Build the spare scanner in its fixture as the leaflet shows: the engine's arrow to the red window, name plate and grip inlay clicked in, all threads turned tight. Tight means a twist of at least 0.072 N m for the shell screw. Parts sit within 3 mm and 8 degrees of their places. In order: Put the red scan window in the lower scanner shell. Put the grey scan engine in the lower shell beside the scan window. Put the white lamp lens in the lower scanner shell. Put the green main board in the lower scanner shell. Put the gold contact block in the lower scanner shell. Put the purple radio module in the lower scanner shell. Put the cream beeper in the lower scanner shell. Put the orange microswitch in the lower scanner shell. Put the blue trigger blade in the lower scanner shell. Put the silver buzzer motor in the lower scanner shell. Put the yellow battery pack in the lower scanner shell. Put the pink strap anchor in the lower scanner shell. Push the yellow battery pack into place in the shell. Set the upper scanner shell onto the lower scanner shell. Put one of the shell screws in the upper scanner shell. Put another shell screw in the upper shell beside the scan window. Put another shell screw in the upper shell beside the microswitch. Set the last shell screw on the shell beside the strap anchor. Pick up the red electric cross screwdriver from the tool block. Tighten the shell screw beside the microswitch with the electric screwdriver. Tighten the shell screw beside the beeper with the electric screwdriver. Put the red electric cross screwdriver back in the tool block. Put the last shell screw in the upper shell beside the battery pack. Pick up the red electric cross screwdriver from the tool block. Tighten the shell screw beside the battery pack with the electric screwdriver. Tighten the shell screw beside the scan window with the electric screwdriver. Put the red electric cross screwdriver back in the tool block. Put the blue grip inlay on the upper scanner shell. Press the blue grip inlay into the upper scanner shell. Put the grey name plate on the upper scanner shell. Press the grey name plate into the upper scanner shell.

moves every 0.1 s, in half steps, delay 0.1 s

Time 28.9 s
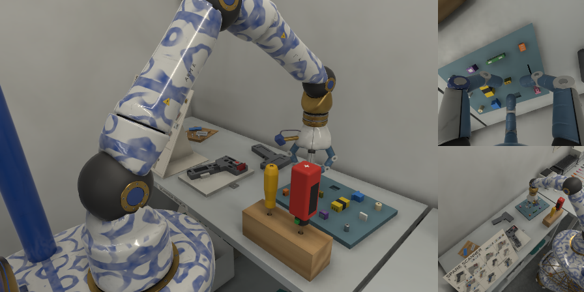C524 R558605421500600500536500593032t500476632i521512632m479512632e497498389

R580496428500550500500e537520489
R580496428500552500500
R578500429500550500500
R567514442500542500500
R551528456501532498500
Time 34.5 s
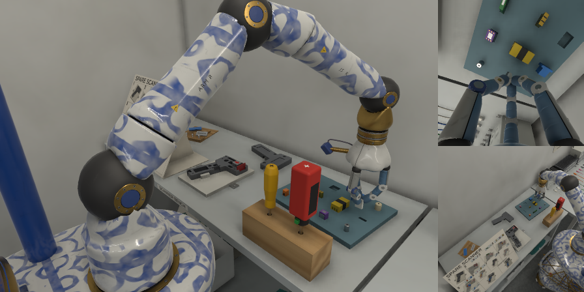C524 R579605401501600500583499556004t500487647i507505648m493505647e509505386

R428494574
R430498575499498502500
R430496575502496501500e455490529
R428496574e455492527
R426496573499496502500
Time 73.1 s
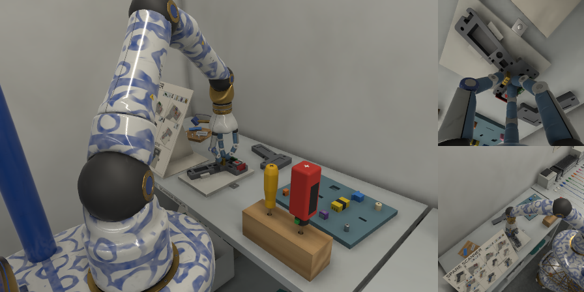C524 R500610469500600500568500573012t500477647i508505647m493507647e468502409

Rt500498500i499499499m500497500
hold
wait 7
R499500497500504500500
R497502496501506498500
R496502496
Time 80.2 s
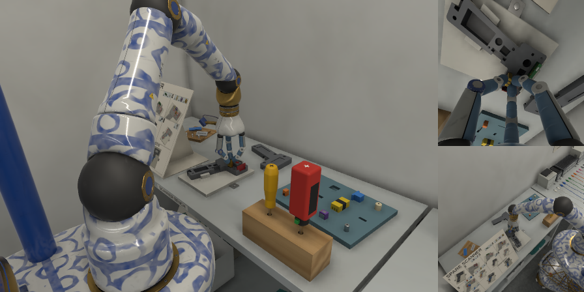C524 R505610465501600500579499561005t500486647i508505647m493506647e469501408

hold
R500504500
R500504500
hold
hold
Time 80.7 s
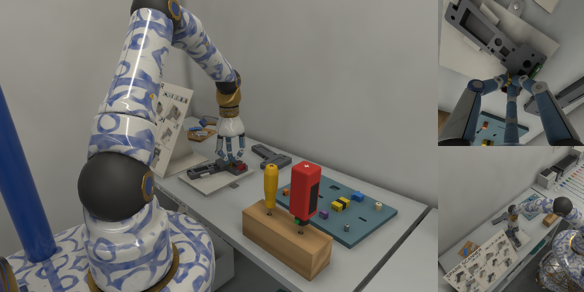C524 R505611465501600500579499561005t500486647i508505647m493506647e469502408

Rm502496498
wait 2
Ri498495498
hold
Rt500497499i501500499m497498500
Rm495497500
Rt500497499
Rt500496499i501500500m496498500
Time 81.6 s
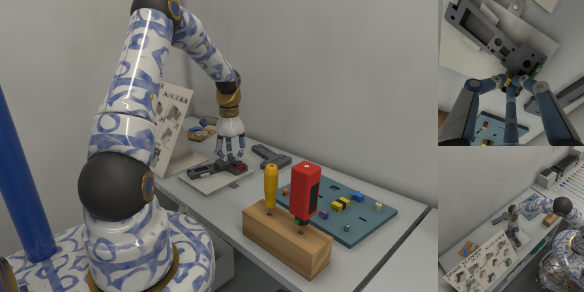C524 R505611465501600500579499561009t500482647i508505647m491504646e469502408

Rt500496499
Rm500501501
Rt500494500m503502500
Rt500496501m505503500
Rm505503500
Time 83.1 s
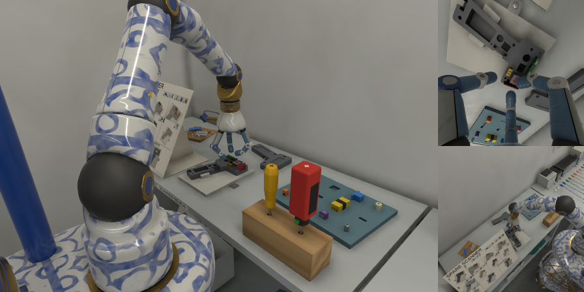C524 R507606463501600500583499556031t500467635i516509633m484509633e469499406

R566494425500554500500t500506499e511484478
R567502424499556502500t500506500e518490482
R569504420499558502500t500506500m499500500e521492484
R569504420500558500500t500503499i499500499m501500499
R569506420498558499500t500503498i496498498m503498498
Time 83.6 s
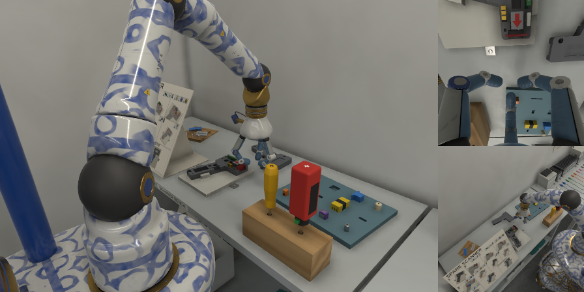C524 R525605442500600501600499508027t500477633i518510633m482510632e473495400

R569506420497558501500t500502500i501500500m499500500
R568504422499558502500m499501501
R568504422500556500500i502501501
R569504420498556499500
R568504422498556499500
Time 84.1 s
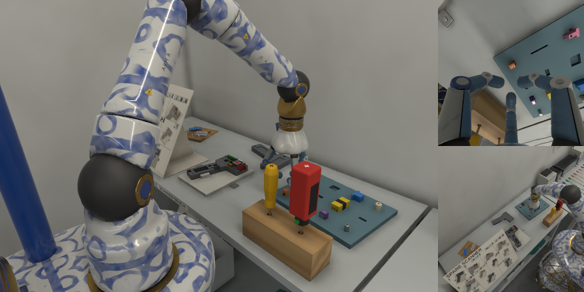C524 R543606420500600501589500454025t500479633i518510632m482510632e481495397

R568506422500556500500
R561514427500552500500
R547526445498540499500
R531534464498526499500
R515534483500512500500e520522514
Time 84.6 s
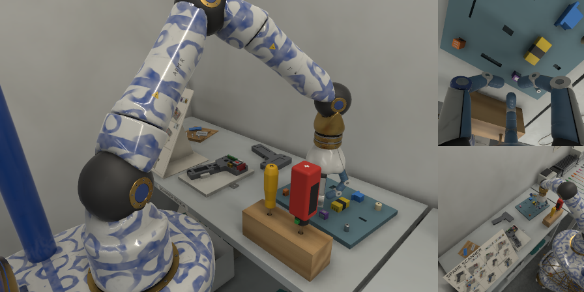C524 R558611402500600500560500420025t500479633i518510632m482511632e492500396

R503524495e508514511
R497510501
hold
R499500502
hold
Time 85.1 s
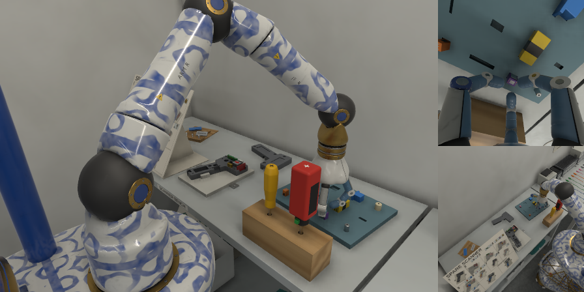C524 R559615400500600500557500418025t500479633i518510632m482511632e495503398

hold
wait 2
R501506498
R501514498
R503516499
R502512501
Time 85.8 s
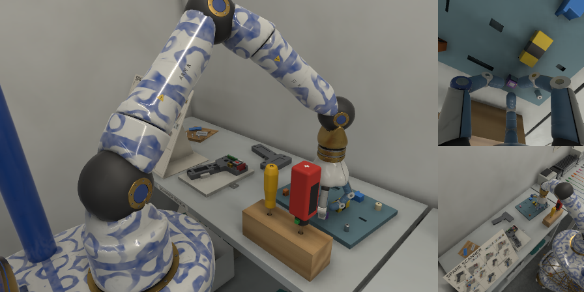C524 R559617400500600500557500418025t500479633i518510632m482511632e496504398

R500506500
hold
hold
R501500498
Rt500503500i498499500m502498500
R500500500t500505500i496498500m504497500
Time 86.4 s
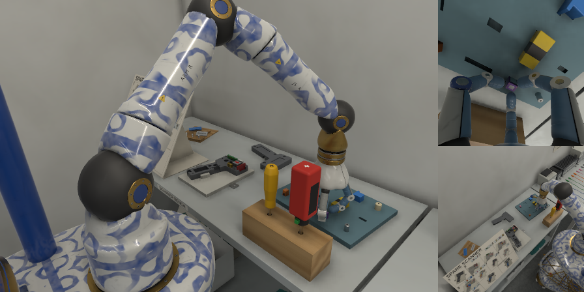C524 R560618400500600500557500418025t500479633i518510632m482511632e496505399

Rt500505500
Rt500504500i496498500m504498500
Rt500504500i496497500m504498500
Rt500504500i496497500m504498500
Rt500504500i500500499m500500499
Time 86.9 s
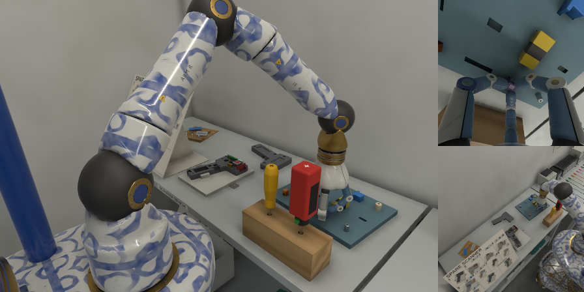C524 R560618400500600500557500418014t500486633i514507633m486508633e496505399

Rt500500499i497499498m503499498
Rt500501498i494498496m506497496
Rt500502498i493497496m508496496
R500496500m507497496
R500482500
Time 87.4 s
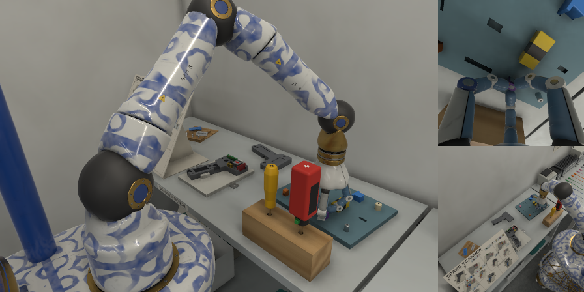C524 R560618400500600500557500418013t500487632i514506633m486507633e496505399

R496464503
R483446521
R468438542500498500500
R453456559
R441482574498498499500
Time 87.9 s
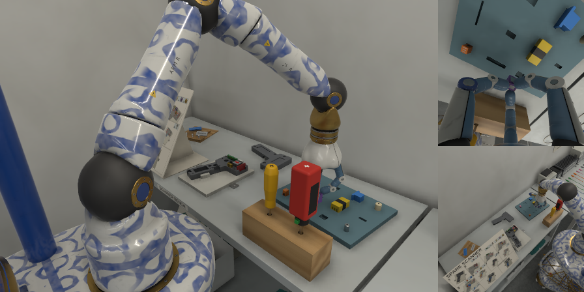C524 R555606406500600500558500418012t500488632i513506633m486506633e489499397

R438494581498496499500
R435496582499496502500
R436496580m508498495
R435496582502498501500
R435496582500496500500e455508523
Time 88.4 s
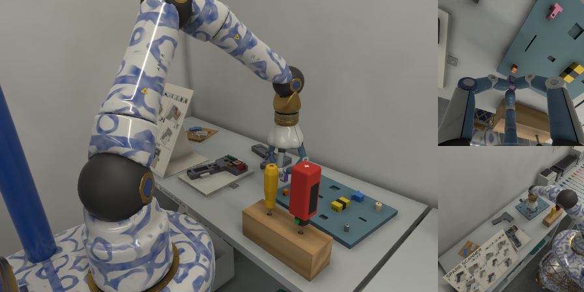C524 R536604431501600500560500420012t500488632i514506633m486506633e474497402

R435496582500496500500e456512525
R435496582502496501500e462512523
R436496580
R437496578499498502500
R439496579499496502500
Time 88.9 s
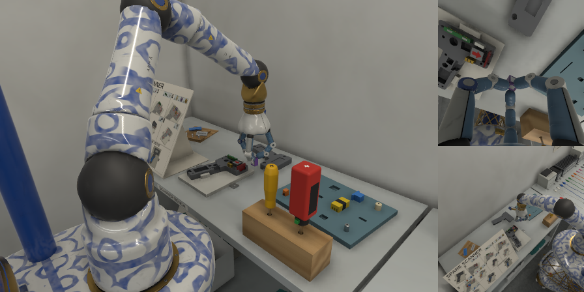C524 R520603451501600500562499422012t500488632i514506633m486506633e464500408

R436498580502496501500
R441502574
R457518555502498501500m508499495
R474536534
R488538514
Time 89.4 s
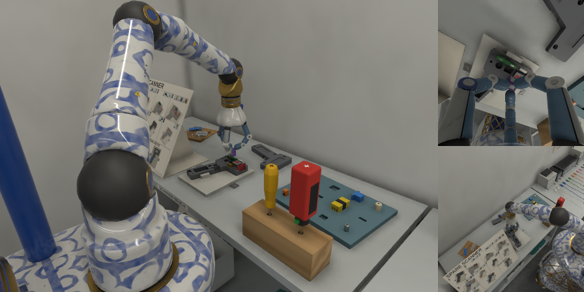C524 R506606470500600500564500423012t500488632i514506633m486506633e458507414

R496530503
R501516498
hold
R500500500
hold
hold
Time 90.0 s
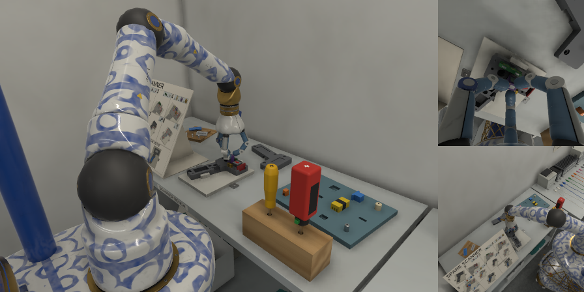C524 R505611471500600500564500423012t500488632i514506633m487507633e458510417

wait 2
Rt500501499
hold
R500500500501498498500i492499495
R500500500501498494500
R500500500501498494500
R499500502503496495500
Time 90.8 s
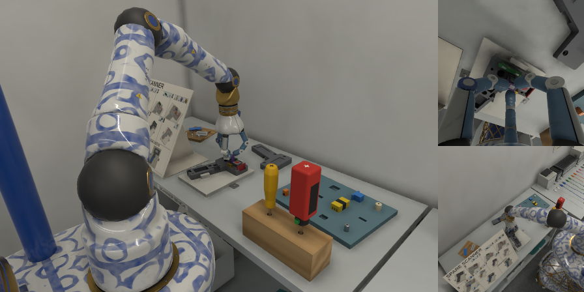C524 R505611471503600501565499424012t500488632i514506633m487507633e457510417

R500502500
hold
R501504498
R501506498
R500506500
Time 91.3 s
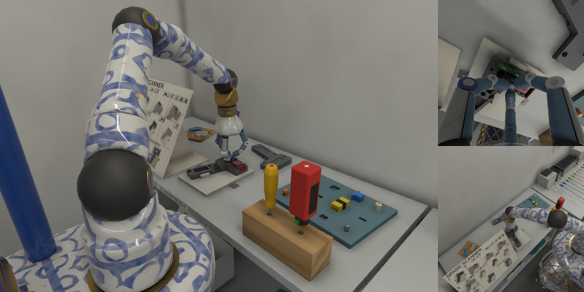C524 R505612471505600502566498425012t500488631i514506633m487507633e456509416

R500506500
Rt500501500
R500502500
hold
hold
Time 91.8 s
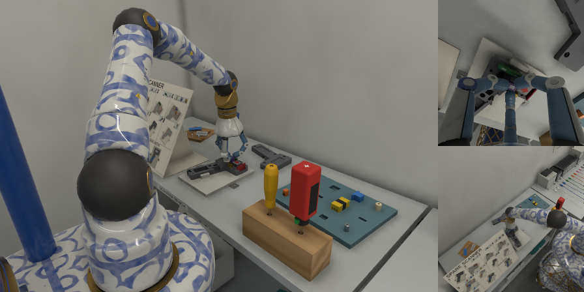C524 R505613471505600502566498425012t500488632i514506633m486506633e456510417

hold
hold
hold
R501498498
hold
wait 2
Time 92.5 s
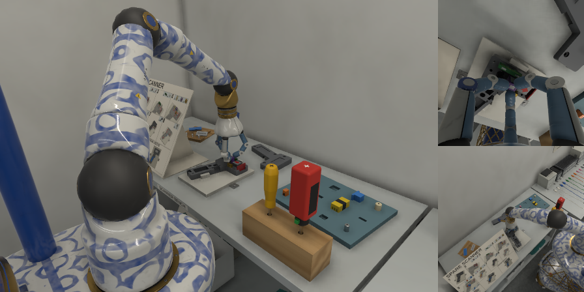C524 R505613471504600502566498425012t500488632i514506633m486506633e456510417

R500502500
R500504500
R500506500
R500506500m508500496
hold
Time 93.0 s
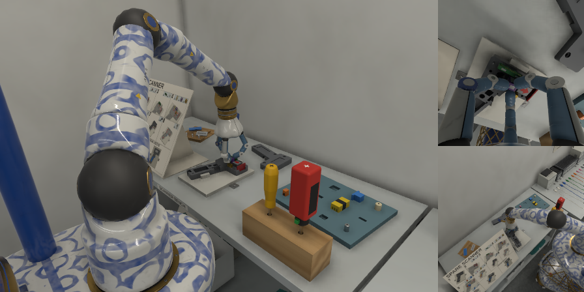C524 R505614471504600502566498425012t500488632i514506633m486506633e456510417

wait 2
Ri496499498m504500498
Rt500499500i499500500m500499500
Ri501501500m499501500
Rt500498500i502501500m498501500
Rt500497500i503502500m497502500
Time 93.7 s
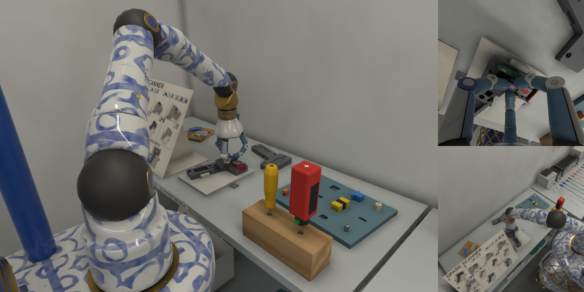C524 R505614471505600502566498425013t500487632i514507633m486507633e456510417

Rt500493500i505503500m495503500
Ri503503500m497503500
Rt500495501
hold
hold
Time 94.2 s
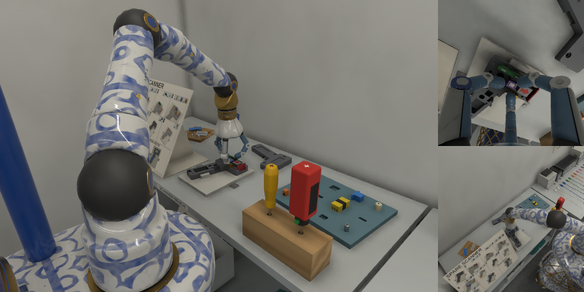C524 R505614471505600502566498425026t500479633i518510633m482510633e456510417

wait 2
R501490498
R503470499
R520462487500498500500
R551470465500494500500
R576482446499490502500
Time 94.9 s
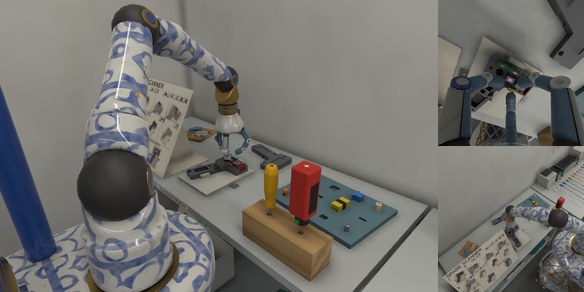C524 R507609470505600502567498426026t500479633i518510633m482510633e457508415

R585492442499490502500e546490487
R587498441497490501500e547496490
R588500439498488499500e553498488
R589500437500488500500e555498487
R589500437500490500500
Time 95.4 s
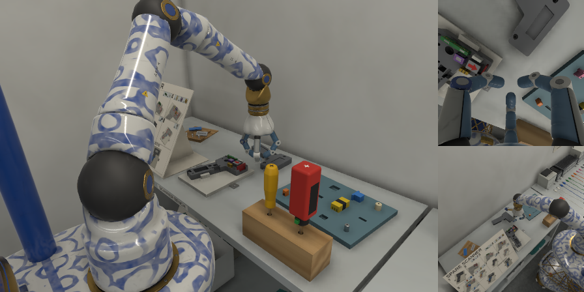C524 R529607454503600501574498433026t500479633i518510633m482510633e470505411

R587500441499490502500
R587500441499488502500
R587500438500488500500
R587500436500490500500
R587500438500490500500
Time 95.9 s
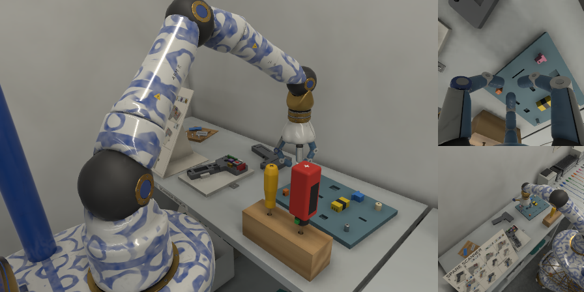C524 R553607436502600501581499441026t500479633i518510633m482510633e487506407

R588500439498490499500
R588500439498488499500
R588500439500488500500
R589500437500490500500
R587500438500490500500
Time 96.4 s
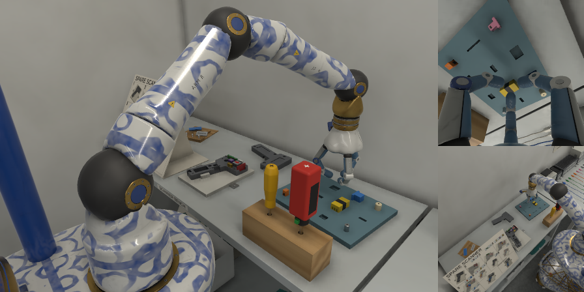C524 R577607419501600500587500450026t500479633i518510633m482510633e505513400

R578510445501490498500
R562524455501492498500
R542532469
R517534488500498500500
R504524497
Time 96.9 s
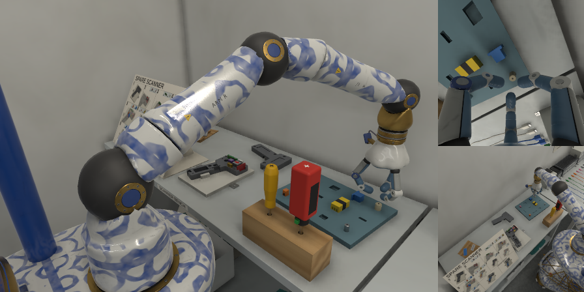C524 R596612406500600500590500457026t500479633i518510633m482510633e521525392

R500510500501500498500
hold
hold
hold
hold
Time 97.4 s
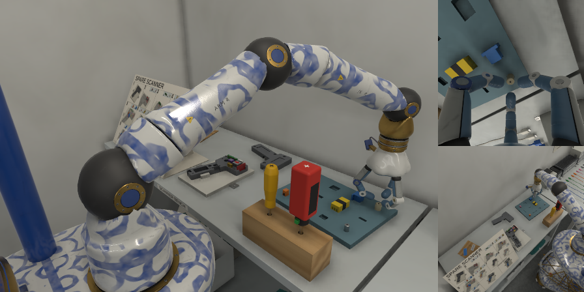C524 R596615406500600500590500457026t500479633i518510633m482510633e521525392

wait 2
R499506502t500502500i499499500m502499500e498508508
R499514502
R499516502
R498514499i499500500
R498508499
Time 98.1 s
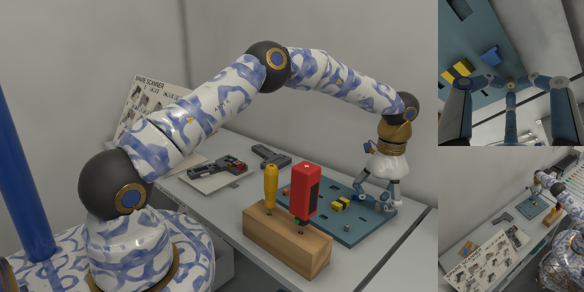C524 R596617406500600500590500457022t500481633i517509633m483509633e520527394

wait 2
Rt500503500i497499500m503499500
Rt500505500i496497500m505498500
Ri496497500m505497500
Rt500505500i496497500m505497500
Rt500504500i495498500m505497500
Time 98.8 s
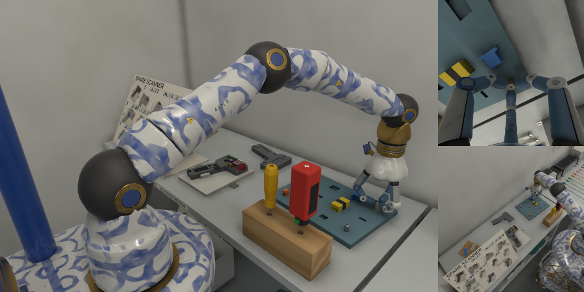C524 R596618406500600500590500457013t500486633i513507633m488507633e521527394

Rt500504500i495498500m505497500
Rt500501499i498499499m502498498
Rt500502497i496498496m505497495
R500500500i496497495
R500482500t500503497
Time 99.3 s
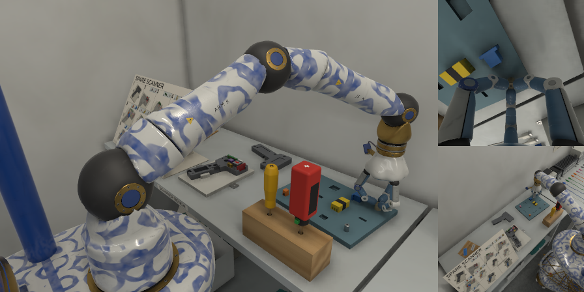C524 R596618406500600500590500457009t500487633i511506633m489506633e520527394

R496460503t500504497i495497496m506497496
R476444517i495498497
R453440532499498502500
R431456549
R419482560500498500500
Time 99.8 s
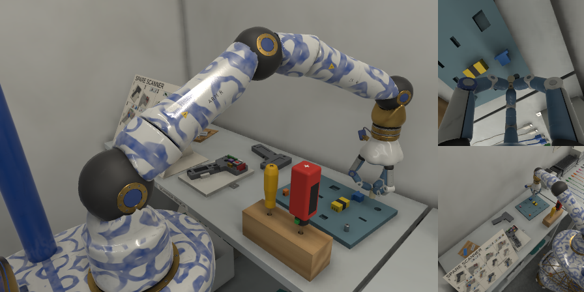C524 R591607410500600500591500458009t500487632i511506632m490506633e515519395

R412494566500496500500
R413496562
R414496560499498502500
R413496564499498502500
R413496564499498502500e441484524
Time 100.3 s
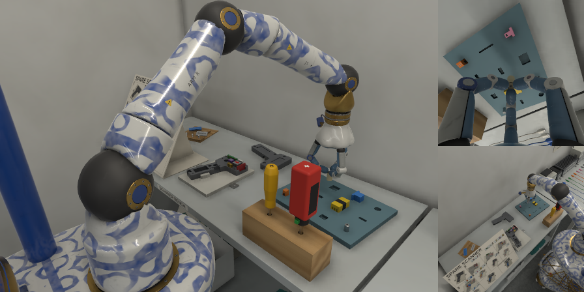C524 R568605426501600500592499460009t500487632i511506632m490506633e498508401

R411496563499498502500
R413496562499496502500
R414496560
R413496562499498502500
R411496563
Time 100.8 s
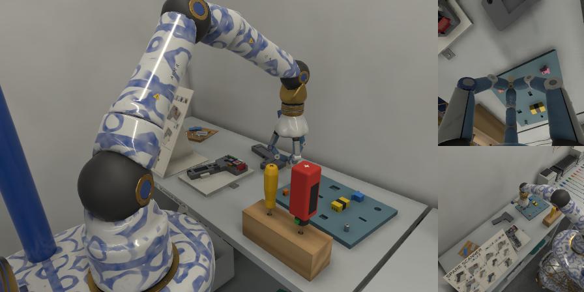C524 R544604444500600500593500462009t500487632i511506632m490506633e482504406

R413496562500498500500
R413496562500496500500
R413496562
R414496560
R414498560501498503500e454512517
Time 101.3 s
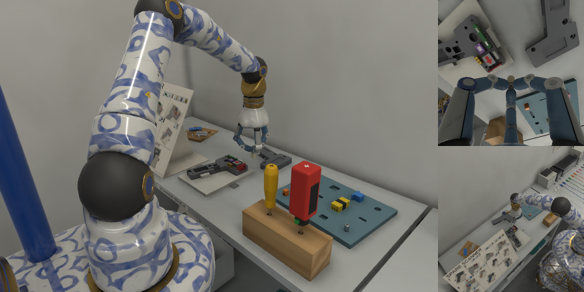C524 R518602463501600500593499464009t500487632i511506632m490506633e467504411

R418502558501496503500
R438518545
R462536528
R482540513
R494532504
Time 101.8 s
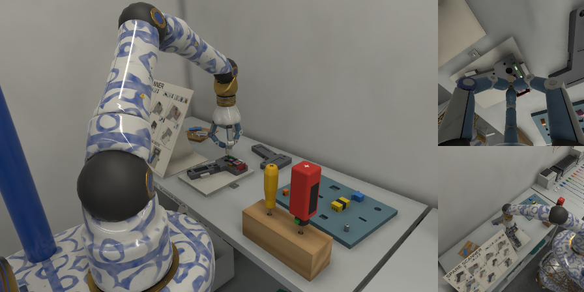C524 R502606475500600500594500466009t500487632i511506632m490506633e460508415

hold
R501504498
hold
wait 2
Rt500504498i495497497m505496496
hold
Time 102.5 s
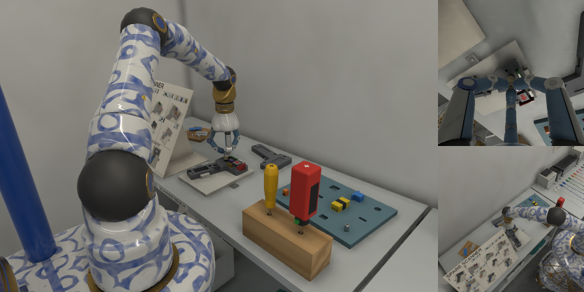C524 R501611475500600500594500466009t500487632i511506632m490506633e460510416

hold
R500500500
R502502501
R502504501
R501504498
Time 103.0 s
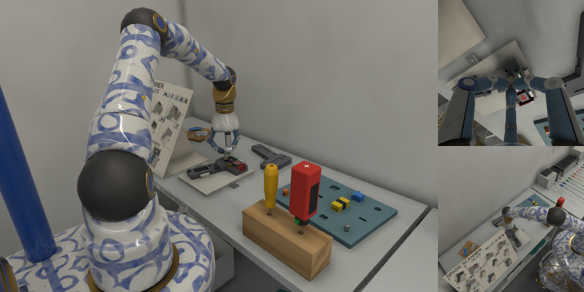C524 R502611475500600500594500466009t500487633i511506632m490506633e460510417

R499504497
R499504497
R500506500
R500506500
hold
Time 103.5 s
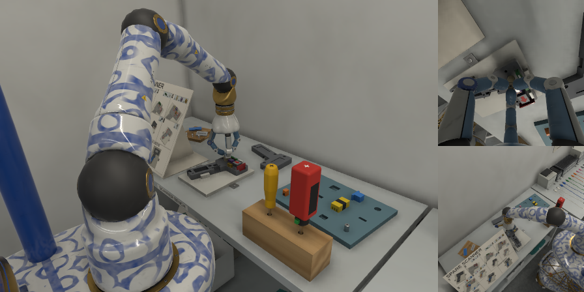C524 R502612475500600500594500466009t500487633i511506632m490506633e460510417

hold
hold
R500502500
R500504500
R500506500
R500506500
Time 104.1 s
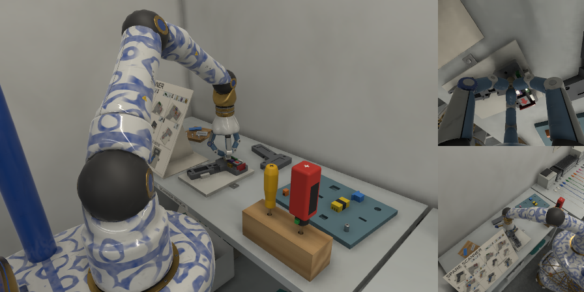C524 R502614475500600500594500466009t500487633i511506633m490506633e460511417

R501504498
hold
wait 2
Rt500502498i498498498m502498498
Rt500500499i499500500m501500500
Rt500499500i501501500m499501500
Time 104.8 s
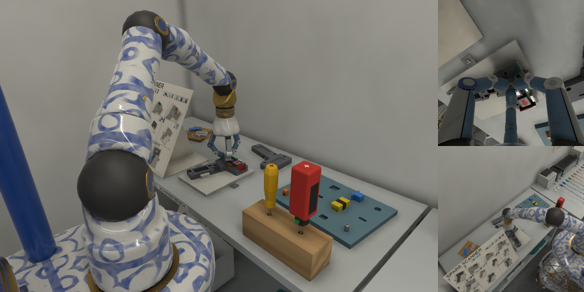C524 R502614475500600500594500466009t500487633i511506633m490506633e461511417

Rt500498500i502501500m498501500
Rt500497501i503502500m497502500
Rt500494500i505503500m494503500
Rm495503500
Ri503502500
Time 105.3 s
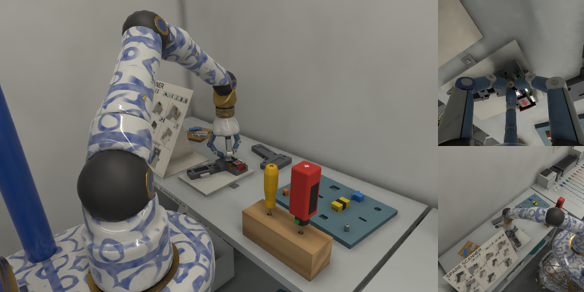C524 R502614475500600500594500466018t500482633i515508633m486508633e461511417

Rt500499500
hold
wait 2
R500490500
R500472500
R515462483
